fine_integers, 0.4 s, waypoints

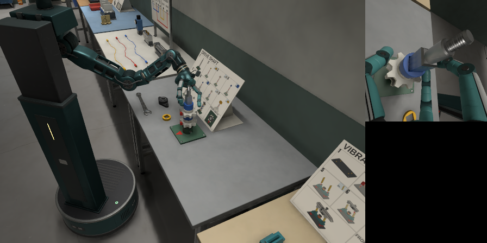R 48 -598 180, -80 -15 -57, -29 94 16, 57, tips 0 -75 151, 24 14 153, -7 4 152. Base. Camera -900 -856 839, 76 21 -62, 27 -96 1
4798,-59778,18044,4164,-21426,-51,5678,0,-7464,15052,2382,1375,15263,-687,396,15248,0,0,0

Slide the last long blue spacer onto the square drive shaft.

4836,-59985,18178,4164,-21410,8,3826,0,-7012,15190,2398,1386,15262,-35,67,14792,27,0,2
